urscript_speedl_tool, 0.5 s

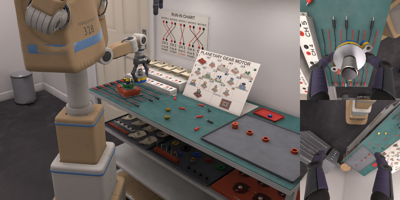R 28 170 1197, 0 100 0, 14 0 99, 126, tips 0 -74 146, 0 74 147. L -65 679 1879, 0 100 0, -70 0 -71, 64, tips 0 39 146, 0 -41 147. Base. Camera 809, 0 40 92, 100 1 0

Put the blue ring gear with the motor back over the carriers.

speedl(in_tool([0.000, 0.000, 0.000, 0.00, 0.00, 0.00]), a=5) # right
rq_move(0) # right
set_thumb([0.000, 0.000, 0.000]) # right
set_index([0.000, 0.000, 0.000]) # right
speedl(in_tool([-0.199, -0.029, -0.012, 0.01, 0.00, -0.98]), a=5) # left
rq_move(156) # left
set_thumb([0.000, 0.000, 0.000]) # left
set_index([0.000, 0.000, 0.000]) # left
set_base([0.000, 0.000, 0.000])
